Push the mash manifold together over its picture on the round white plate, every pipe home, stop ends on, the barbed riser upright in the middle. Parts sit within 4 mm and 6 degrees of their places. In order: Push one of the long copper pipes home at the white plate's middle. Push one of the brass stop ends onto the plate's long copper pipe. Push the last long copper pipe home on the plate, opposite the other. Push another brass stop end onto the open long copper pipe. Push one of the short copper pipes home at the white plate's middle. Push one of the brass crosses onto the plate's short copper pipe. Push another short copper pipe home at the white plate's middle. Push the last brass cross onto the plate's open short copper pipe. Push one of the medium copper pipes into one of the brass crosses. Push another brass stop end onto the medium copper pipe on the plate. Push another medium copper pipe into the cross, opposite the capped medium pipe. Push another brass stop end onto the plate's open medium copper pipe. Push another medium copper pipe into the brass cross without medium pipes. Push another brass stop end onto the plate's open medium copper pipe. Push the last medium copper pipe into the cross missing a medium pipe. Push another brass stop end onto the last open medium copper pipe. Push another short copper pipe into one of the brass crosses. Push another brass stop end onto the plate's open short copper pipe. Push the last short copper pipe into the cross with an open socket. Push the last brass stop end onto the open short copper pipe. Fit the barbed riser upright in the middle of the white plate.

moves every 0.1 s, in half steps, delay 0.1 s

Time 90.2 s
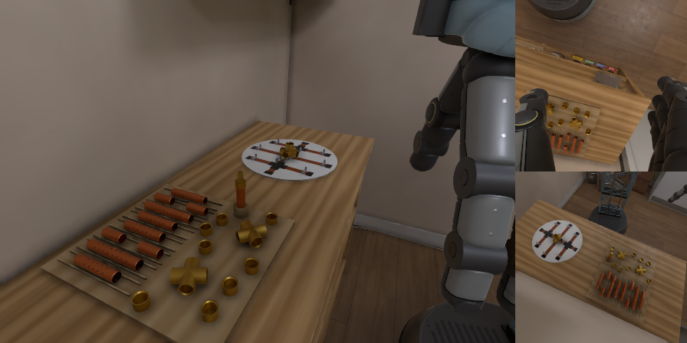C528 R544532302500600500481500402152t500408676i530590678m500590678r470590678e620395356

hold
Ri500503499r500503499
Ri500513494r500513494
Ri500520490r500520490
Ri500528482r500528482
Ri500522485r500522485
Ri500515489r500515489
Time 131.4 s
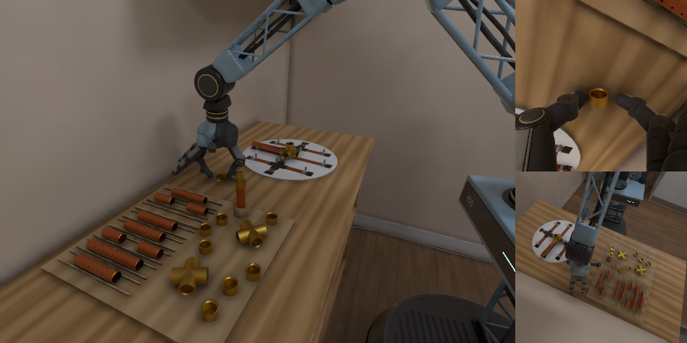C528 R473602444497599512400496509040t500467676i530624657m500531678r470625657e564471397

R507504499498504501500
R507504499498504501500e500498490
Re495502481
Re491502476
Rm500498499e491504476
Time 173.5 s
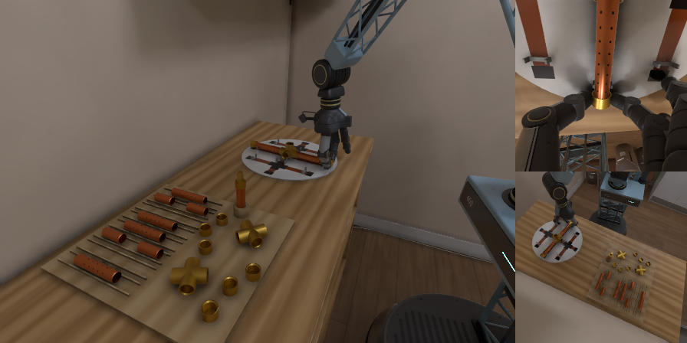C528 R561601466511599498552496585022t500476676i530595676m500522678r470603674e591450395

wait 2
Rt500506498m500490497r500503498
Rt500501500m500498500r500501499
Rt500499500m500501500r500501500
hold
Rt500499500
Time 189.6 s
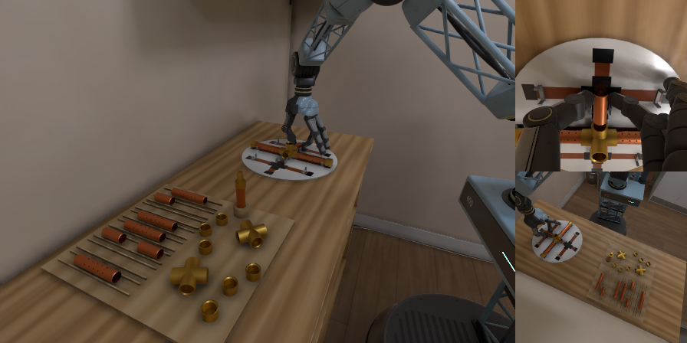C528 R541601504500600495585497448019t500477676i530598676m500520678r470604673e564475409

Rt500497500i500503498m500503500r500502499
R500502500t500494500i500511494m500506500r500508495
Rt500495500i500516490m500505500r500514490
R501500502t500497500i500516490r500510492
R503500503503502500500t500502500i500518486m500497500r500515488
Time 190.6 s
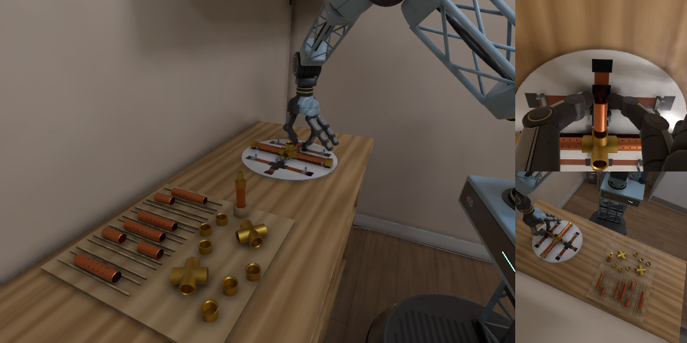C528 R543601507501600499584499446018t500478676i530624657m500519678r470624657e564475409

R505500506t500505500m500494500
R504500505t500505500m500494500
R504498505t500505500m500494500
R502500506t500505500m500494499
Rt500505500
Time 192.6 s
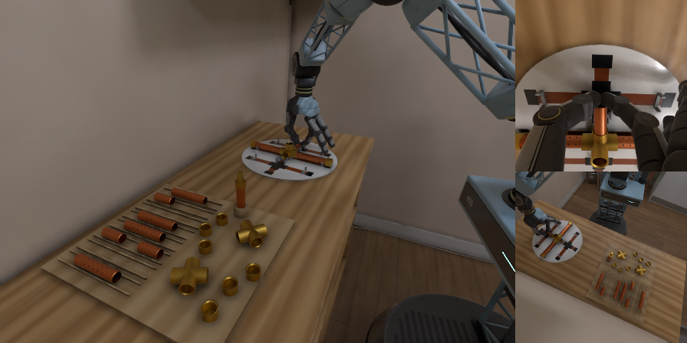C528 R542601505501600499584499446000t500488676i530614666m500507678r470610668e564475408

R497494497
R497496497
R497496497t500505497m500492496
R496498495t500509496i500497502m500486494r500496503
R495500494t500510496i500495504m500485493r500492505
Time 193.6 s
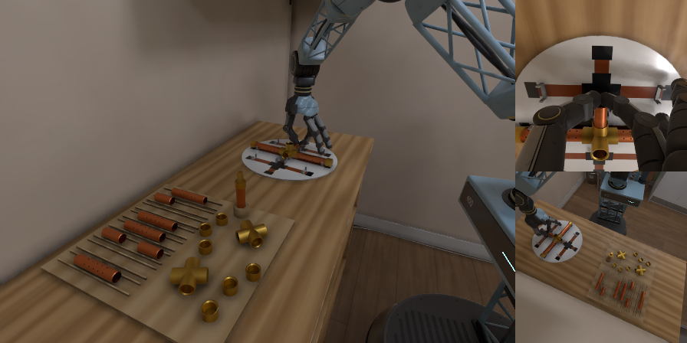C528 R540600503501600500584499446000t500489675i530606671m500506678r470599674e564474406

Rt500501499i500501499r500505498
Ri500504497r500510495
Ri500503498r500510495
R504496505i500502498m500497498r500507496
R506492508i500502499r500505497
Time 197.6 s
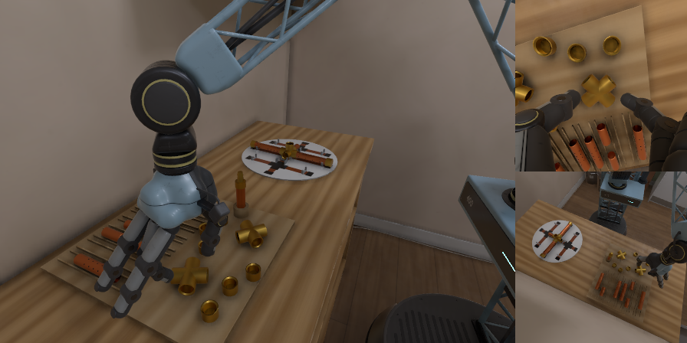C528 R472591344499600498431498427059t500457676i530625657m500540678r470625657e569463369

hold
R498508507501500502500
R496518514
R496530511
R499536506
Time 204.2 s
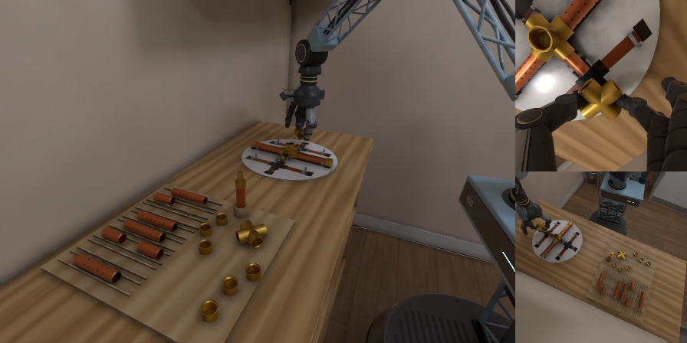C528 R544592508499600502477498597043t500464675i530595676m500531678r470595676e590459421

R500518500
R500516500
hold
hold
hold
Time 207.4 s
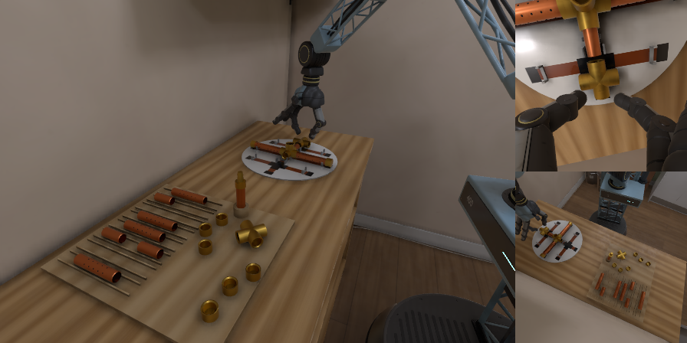C528 R547594513498600502424497565039t500467675i530625657m500529678r470624658e596459428

R505508509502470499500t500503500i500499500m500495499e494506505
R503520503t500509498i500497503m500485496r500498502e489510506
R500530500500496500500t500502500i500501499m500500501r500502498e488512507
R500534500t500504499i500502498m500496499r500501499
R500526500t500498501i500503497m500507502r500503497
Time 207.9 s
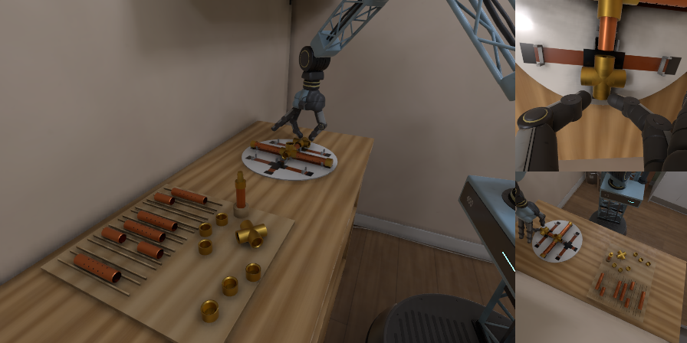C528 R548599515498600501412497548025t500473675i530622659m500521677r470622660e594462430

R498516494t500498501i500502498m500505501r500504497
R497506493m500506501
R494502492m500503501r500503497
R495500494m500501500r500501499
R499500496
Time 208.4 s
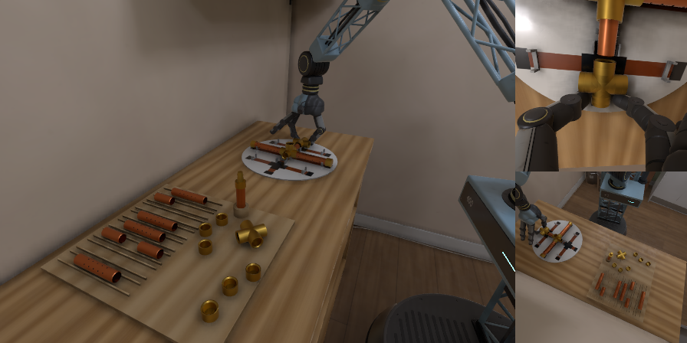C528 R547602513498600502413497549032t500472676i530624657m500528678r470625657e593463431

Rm500499500
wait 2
R499500498
R497500497
R498500494
R497500493
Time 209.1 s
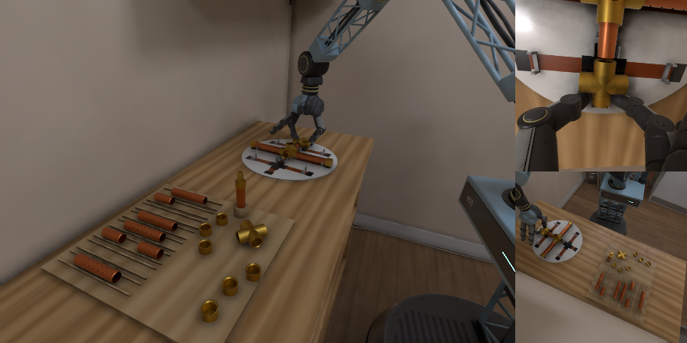C528 R547602513498600502413497549032t500471676i530624657m500527678r470625657e592463430

R497498493
R496500495
R497500497
R499500498
hold
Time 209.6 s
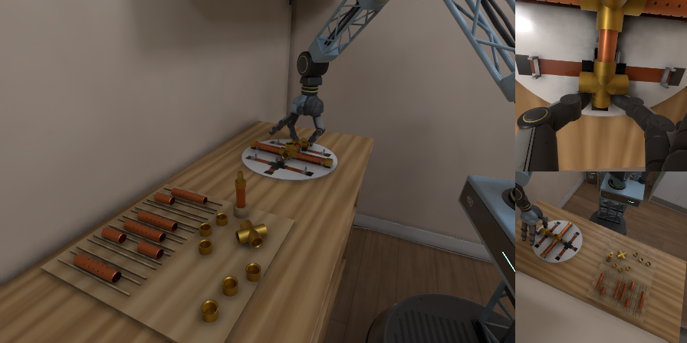C528 R546602511498600502413497549032t500471676i530624657m500527678r470625657e592463430

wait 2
R497500497
R497500493
R494500489
R492500486
R491500489t500499500
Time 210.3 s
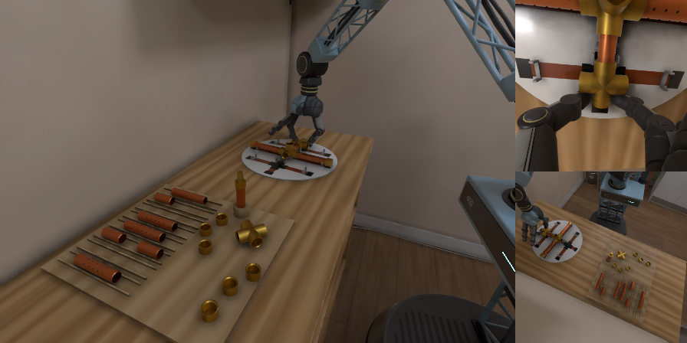C528 R545602510498600502413497549032t500471676i530624657m500527678r470625657e592462429

R494500492
hold
hold
hold
R503496503m500501500
R504494505t500498500m500503500
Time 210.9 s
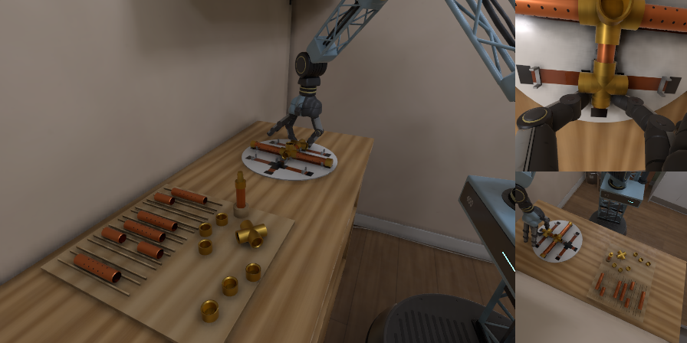C528 R544602509498600502413497549032t500471676i530624657m500527678r470625657e592462428

R504484505t500494500m500506500
R499474498t500491500m500508500
R489462483t500489500m500510500
R475458463t500490500m500510500
R458462436
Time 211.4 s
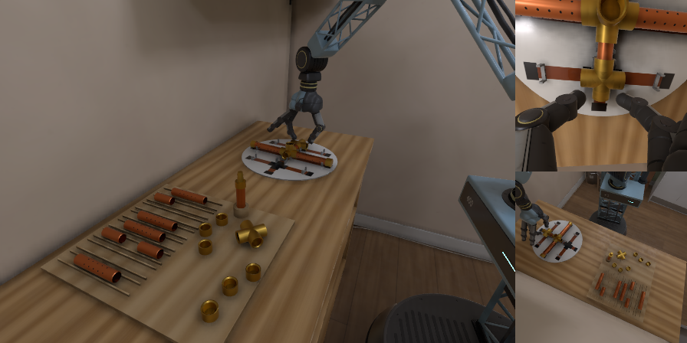C528 R543595507498600502413497549051t500462676i530624657m500536678r470625657e594459424

R444470414
R437476402499498498500
R434476399
R434476399500498500500
R434476399
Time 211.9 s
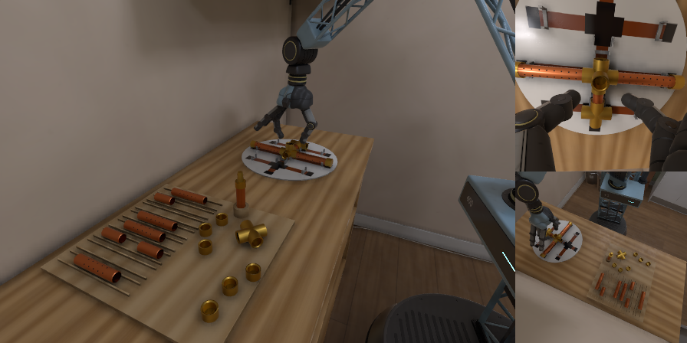C528 R530589487498600502412498548061t500457676i530624657m500541678r470625657e592454412

R434476399
R434474399
R434474399497498500500
R434474399
R434476402
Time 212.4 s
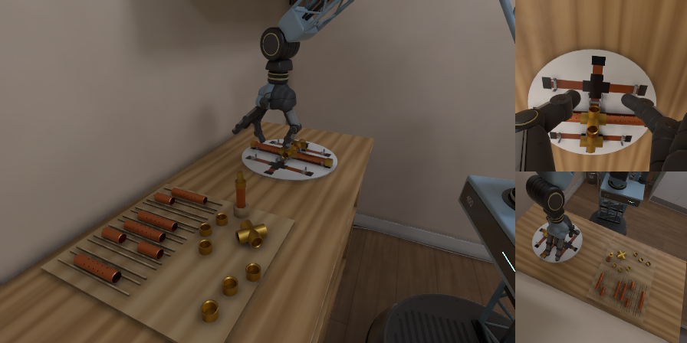C528 R513582461498600502412497547061t500457676i530624657m500541678r470625657e591451399

R434476399500498500500
R434476399
R434474399
R434476399
R434476399497498500500
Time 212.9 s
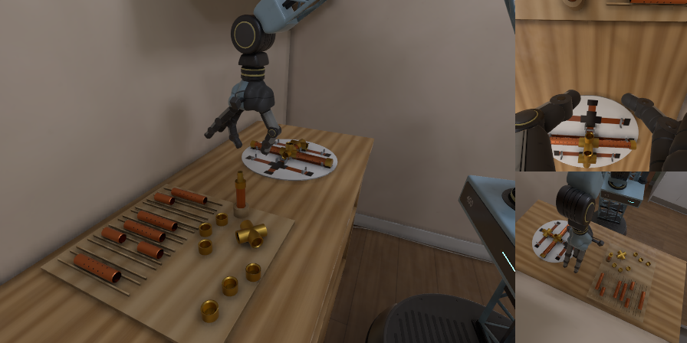C528 R496576435498600502411498546061t500457676i530624657m500541678r470625657e588451389

R434476399e475512459
R435476401500498500500e473512457
R434476399500498500500
R435476401
R434476402
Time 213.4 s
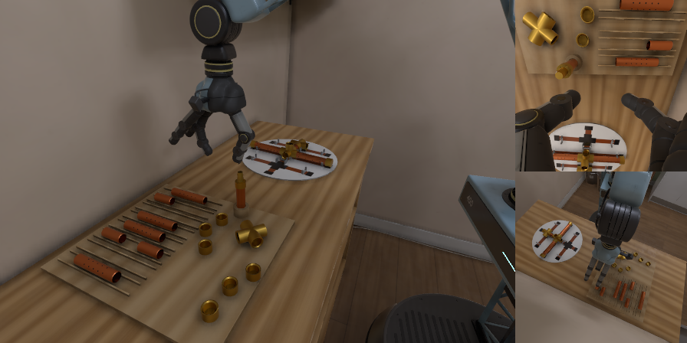C528 R477569406499600501411498545061t500457676i530624657m500541678r470625657e580454377

R434476399500498500500
R434474399
R435476401498498501500
R435482401
R436490402
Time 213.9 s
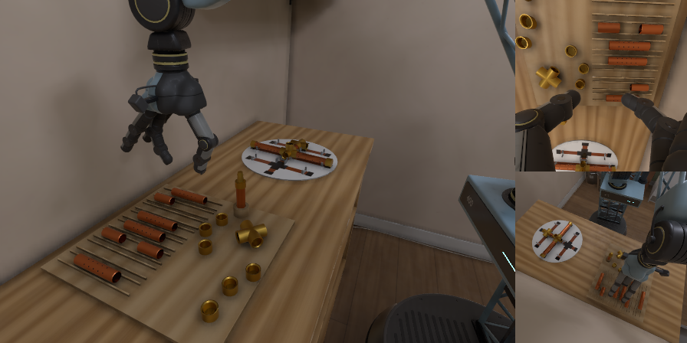C528 R461563383499600501410499544061t500457676i530624657m500541678r470625657e572460369

R443514410500498500500
R452536428
R469560455
R485570479
R495576494
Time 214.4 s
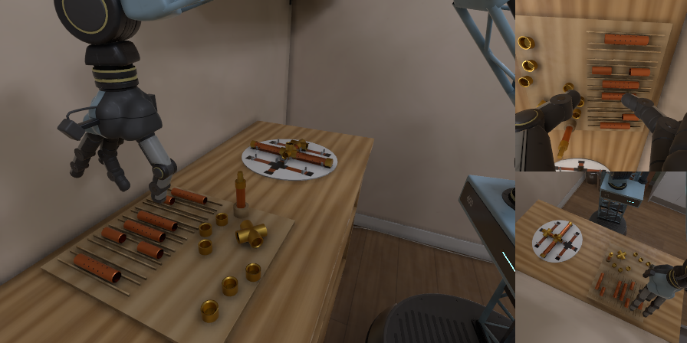C528 R448570362499600502410499543061t500457676i530624657m500541678r470625657e560473361

R499580498
R501578502
R501570502
R501552502
R500534500
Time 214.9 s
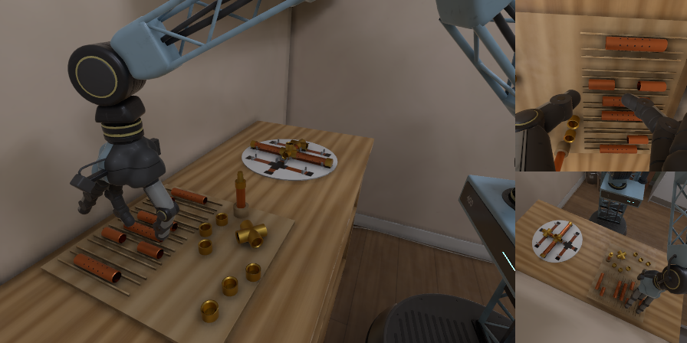C528 R447590362499600501410499543061t500457676i530624657m500541678r470625657e555478360

R501516502
hold
hold
hold
R500508503
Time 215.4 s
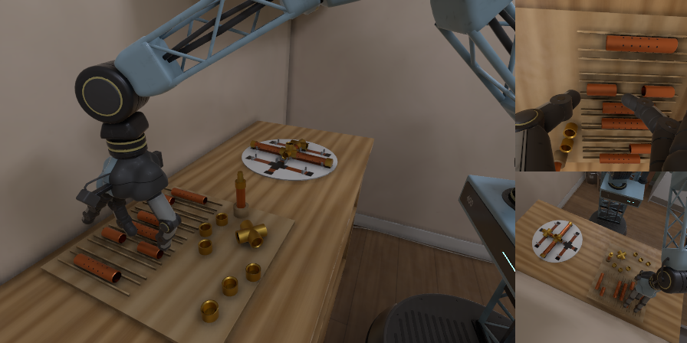C528 R447593362499600501410498543061t500457676i530624657m500541678r470625657e555478361

R500518503497498500500
R500530503
R500532503
R500528500
R500520500t500502500m500498500
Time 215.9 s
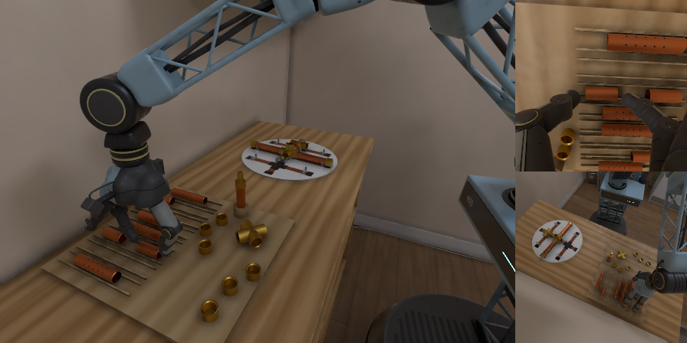C528 R447598362499600500409499542061t500457676i530624657m500541678r470625657e553480361

R500512500t500505500m500495500
hold
Rt500505500m500495500
Rt500505500m500495500
Rt500505500m500495500
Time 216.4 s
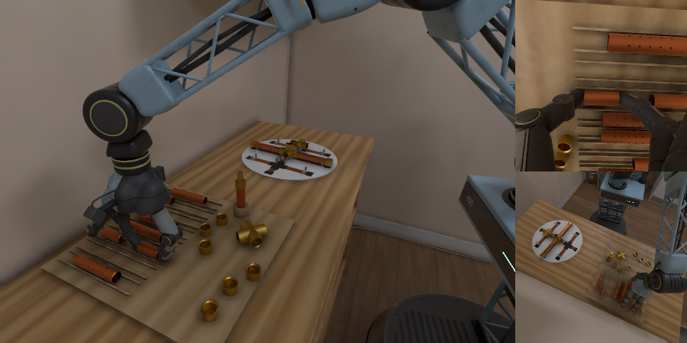C528 R447601362499600500409499542051t500461676i530624657m500536678r470625657e552481361

Rt500501500m500498500
Rt500505499i500497503m500490498r500497503
Rt500511497i500493506m500482495r500493506
Rt500515496m500477493r500493506
R501498502i500492506r500492506
R501488502t500516496i500492506m500477493r500492506
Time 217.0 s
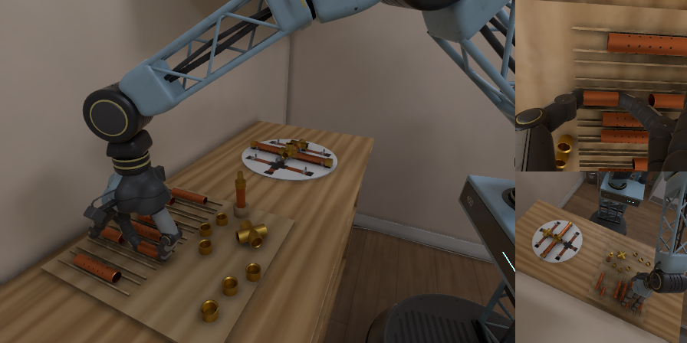C528 R447601362499600500409499542047t500464676i530618662m500534678r470619662e552481361

R500472500i500492506r500492506
R500446500t500515496i500492505r500492505
R500424500i500492505r500492505
R501408502i500492505r500492505
R504406505i500492505r500492505
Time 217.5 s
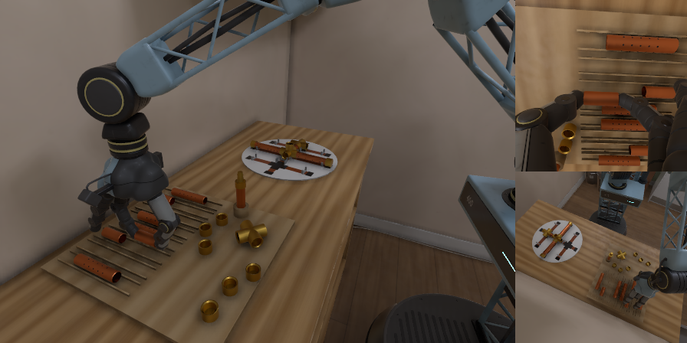C528 R447591362499600500409499543046t500464676i530608670m500534678r470608670e555478362

R515414521502496499500e529468505
R530430543502492499500e536462512
R548456569500488500500
R560480590500486500500
R569496601499484498500
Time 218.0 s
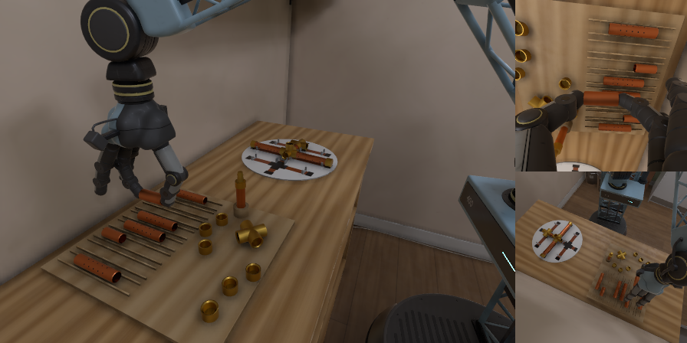C528 R454571373498600500407498537046t500464675i530600675m500534678r470600675e567465367

R570504603499482498500
R570504606502482499500
R571504604502482499500
R570504603500482500500
R571504604500484500500
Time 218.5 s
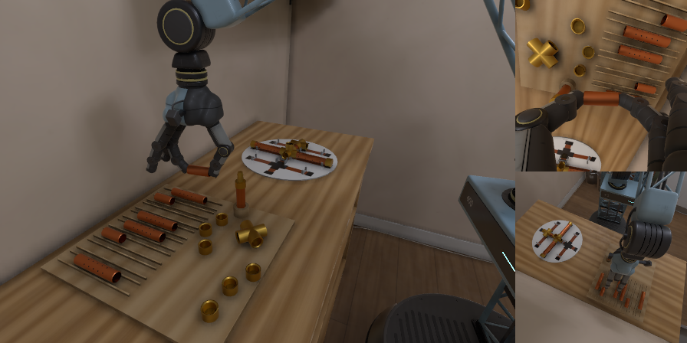C528 R471572397499600500403499523046t500464675i530600675m500534678r470600675e576457377

R571506604502484499500
R569512601502482499500
R565528597502484499500
R559546586502486499500
R541566560500490500500
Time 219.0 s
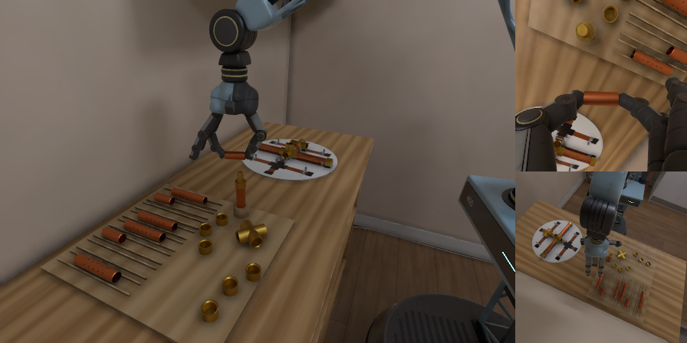C528 R489575423498600500400498508046t500464675i530600675m500534678r470600675e586452388

R523578535500494500500
R508580514
R503572503
R500554500
R500534500
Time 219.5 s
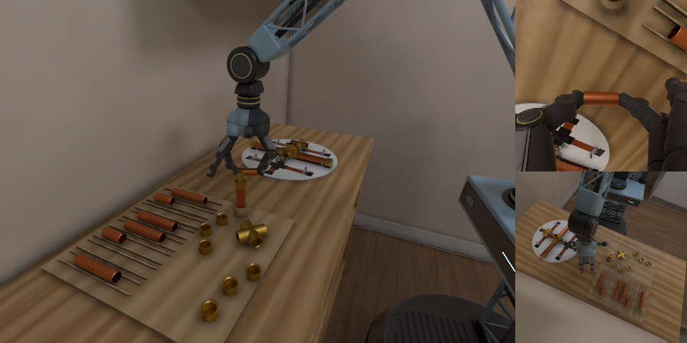C528 R495594432499600499400499502046t500464675i530600675m500534678r470600675e581456395

R500516500
hold
hold
hold
hold
R500504500
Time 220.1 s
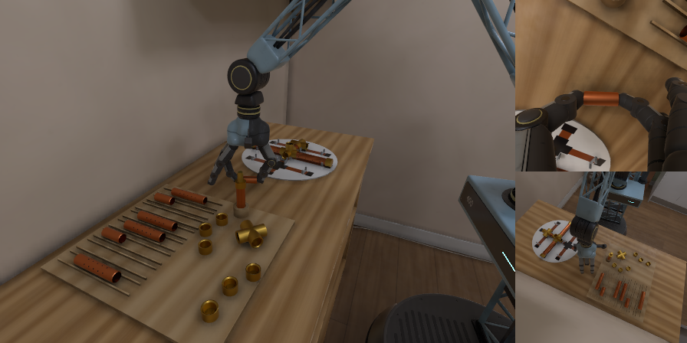C528 R495599432499600500400499502046t500464675i530600675m500534678r470600675e579458396

R500508500
R500516500
R501518502
R503518500
R502512499t500511498m500482496
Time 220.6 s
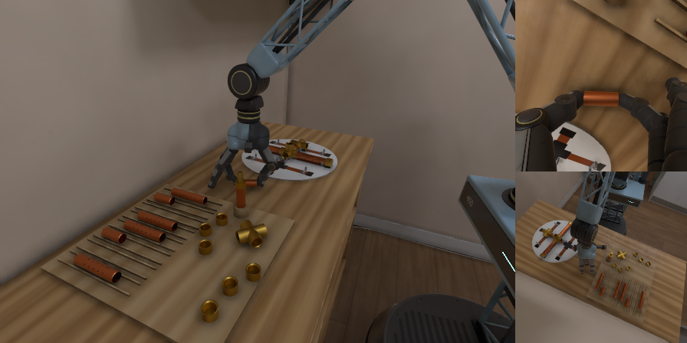C528 R495602432499600500400499502046t500464675i530600675m500534678r470600675e578459396

R500506500t500504499m500494499
Rt500499500m500501500
hold
R500500500t500499500
Rt500499500m500500499
Rt500497500m500502500
Rt500492500i500508495m500507500r500508495
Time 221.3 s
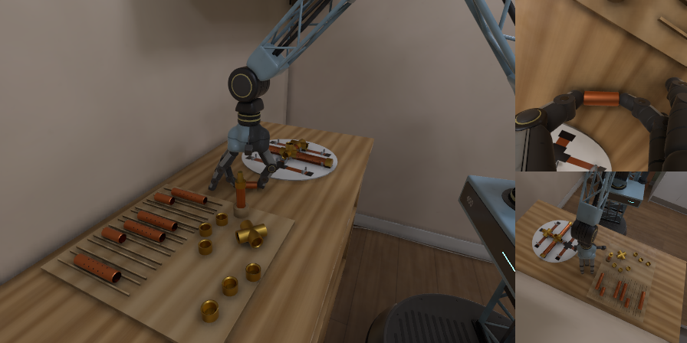C528 R495603432499600500400499502051t500462676i530600675m500536678r470600675e577459396

Rt500491500i500514491m500509500r500514491
R500498500t500494500i500519487m500506500r500515490
R500494500i500515489r500515489
R500486500500506500500i500511491r500512490
R500480500500516500500i500507494r500509493
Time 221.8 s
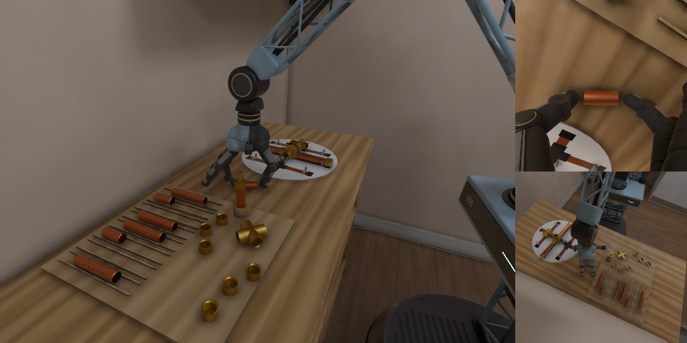C528 R495603432498600500400498503066t500454676i530619662m500544678r470617663e577459396

R500484500500536500500r500506496
R500492500500558500500t500502500i500503498m500498500r500503498
R500498500500568500500t500505500m500495500e485502463
R499498498500572500500t500509500m500491500
R496500498499574498500t500511500m500489500
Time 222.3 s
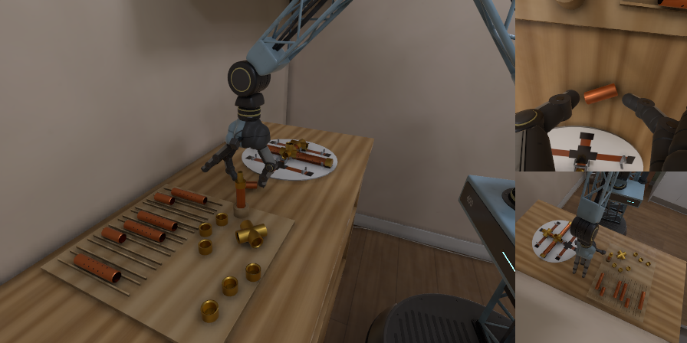C528 R495600432498600501411498545061t500457676i530625657m500541678r470625657e577458391

R492500499499576498500t500512500m500488500
R487500500499584498500t500504500m500498500
R486500499500590500500t500504499i500499501m500493498r500499501
R486502501500590500500t500501500i500499500m500499500r500500499
R488504502500582500500t500504500m500496500
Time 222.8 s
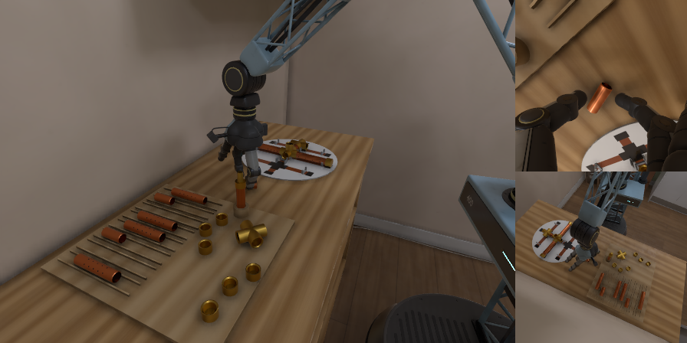C528 R492600432499600501465499594039t500467675i530625657m500530677r470624657e571461382

R491510502500558500500i500501499m500497501
R496516501500532500500t500500501m500499500r500503497
R497516500500514500500t500506499i500503498m500491498r500502498
R500510500t500501500i500503497m500499500r500505496
Rt500502500m500497500
